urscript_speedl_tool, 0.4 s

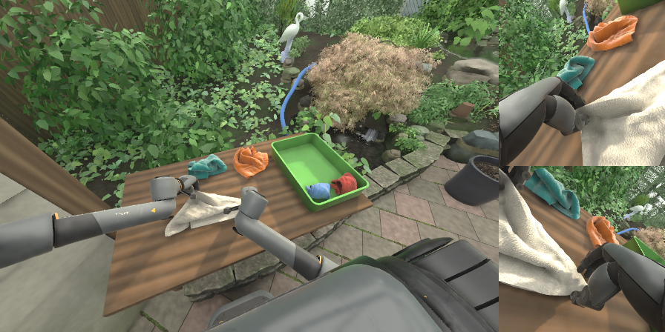R -12 651 373, -1 100 2, -8 -2 100, 37, tips 16 20 123, 26 74 125, 6 74 124, -15 74 121. L -246 629 415, 0 100 2, -12 2 -99, 2, tips 18 -41 122, 25 -60 124, 6 -60 124, -13 -53 121. Base. Camera 680, 0 73 68, 100 0 0

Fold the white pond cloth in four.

speedl(in_tool([0.000, 0.000, 0.026, 0.00, 0.00, 0.00]), a=5) # right
rq_move(157) # right
set_thumb([0.000, 0.000, 0.000]) # right
set_index([0.000, 0.000, 0.000]) # right
set_middle([0.000, 0.000, 0.000]) # right
set_ring([0.000, 0.000, 0.000]) # right
speedl(in_tool([0.000, 0.000, 0.000, 0.00, 0.00, 0.00]), a=5) # left
rq_move(255) # left
set_thumb([0.000, 0.000, 0.000]) # left
set_index([0.000, 0.000, 0.000]) # left
set_middle([0.000, 0.000, 0.000]) # left
set_ring([0.000, 0.000, 0.000]) # left
set_base([0.000, 0.000, 0.000])
